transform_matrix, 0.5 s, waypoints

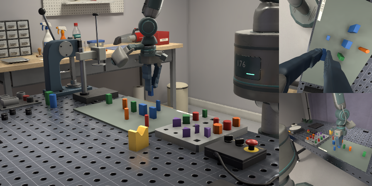R 504 -191 98, 0 0 -100, 97 26 1, 11. Base. Camera 1148 1090 425, -41 -88 -24, -90 43 -4
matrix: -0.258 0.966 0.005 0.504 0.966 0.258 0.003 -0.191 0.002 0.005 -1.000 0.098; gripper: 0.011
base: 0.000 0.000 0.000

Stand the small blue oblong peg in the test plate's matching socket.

matrix: -0.736 0.677 0.006 0.449 0.677 0.736 0.000 -0.024 -0.005 0.004 -1.000 0.117; gripper: 0.000
